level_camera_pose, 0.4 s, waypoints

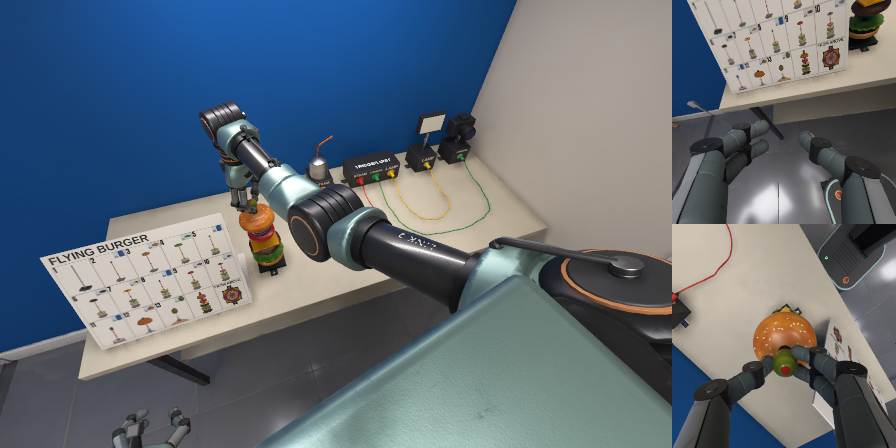R -223 552 503, 0 100 0, -26 0 -97, 17, tips 0 -18 145, 12 15 146, -12 16 146. L -341 654 38, -36 69 63, 93 27 24, 32, tips 0 25 146, 12 -24 147, -12 -24 147. Base. Head -30 52. Camera 1700, 0 79 62, 100 0 0
R444638376500600500474500403017t500500500i500500500m500500500 L415663259464569563593527524032t500500500i500500500m500500500 B500500500 E500500

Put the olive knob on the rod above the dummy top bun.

R445638375500600500409500459002t500519491i500483493m500484494 L415663260464569563593527524032
